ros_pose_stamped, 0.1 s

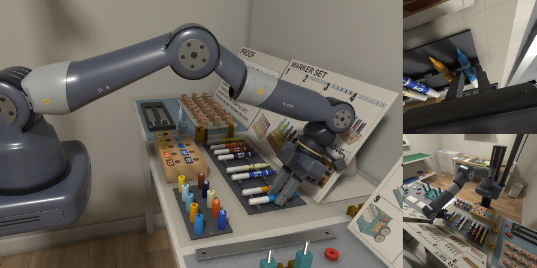R 595 -141 24, -51 0 -86, -1 -100 1, 26. Base. Camera 247 -653 441, 27 87 -41, 96 -29 2
pose: {position: {x: 0.5950, y: -0.1412, z: 0.0238}, orientation: {x: 0.965, y: -0.003, z: -0.263, w: 0.003}}
gripper: {position: 0.0257}
base: {forward: 0.0000, left: 0.0000, turn_left: 0.000}

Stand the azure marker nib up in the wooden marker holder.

pose: {position: {x: 0.5952, y: -0.1413, z: 0.0238}, orientation: {x: 0.965, y: -0.003, z: -0.263, w: 0.003}}
gripper: {position: 0.0000}
base: {forward: 0.0000, left: -0.0001, turn_left: 0.000}
